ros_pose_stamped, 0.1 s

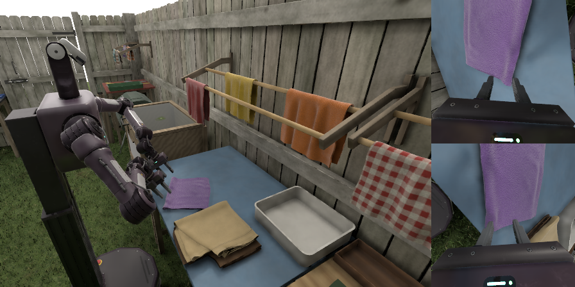R 348 -118 77, 50 -21 -84, 78 -32 54, 40. L 421 57 75, 49 -22 -84, -78 32 -54, 41. Base. Camera 137 -1054 811, 43 79 -44, 88 -48 -1
right_pose: {position: {x: 0.3484, y: -0.1176, z: 0.0767}, orientation: {x: 0.797, y: 0.534, z: 0.154, w: 0.235}}
right_gripper: {position: 0.0403}
left_pose: {position: {x: 0.4208, y: 0.0574, z: 0.0755}, orientation: {x: -0.534, y: 0.798, z: -0.237, w: 0.149}}
left_gripper: {position: 0.0406}
base: {forward: 0.0000, left: 0.0000, turn_left: 0.000}

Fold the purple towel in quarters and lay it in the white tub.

right_pose: {position: {x: 0.3717, y: -0.1288, z: 0.0853}, orientation: {x: 0.772, y: 0.580, z: 0.151, w: 0.211}}
left_pose: {position: {x: 0.4221, y: 0.0471, z: 0.0838}, orientation: {x: -0.580, y: 0.773, z: -0.211, w: 0.142}}
base: {forward: 0.0000, left: 0.0001, turn_left: 0.000}
